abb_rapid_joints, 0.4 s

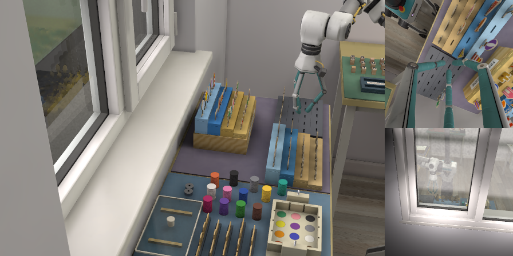R joints 151 36 -100 121 123 -86 75, 552 -68 97, 1 2 -100, 99 11 1, 22, tips 0 -17 199, 15 9 199, -15 9 200. Torso joints 96. Base. Camera 453 1395 937, 26 -80 -54, -95 -31 0
MoveAbsJ [151.0,36.5,-100.1,120.9,122.5,-85.6,74.5], vmax, fine, tool0;
g_MoveTo 21.7;
Set_thumb [0.0,-17.4,199.4];
Set_index [14.8,8.6,199.3];
Set_middle [-14.9,8.6,199.7];
Set_torso [95.5];
Set_base [0.0,0.0,0.0];

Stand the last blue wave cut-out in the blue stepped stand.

MoveAbsJ [147.8,43.2,-104.6,114.5,116.5,-88.8,62.2], vmax, fine, tool0;
Set_thumb [0.0,-17.3,199.5];
Set_index [14.8,8.4,199.6];
Set_middle [-15.2,8.8,199.8];
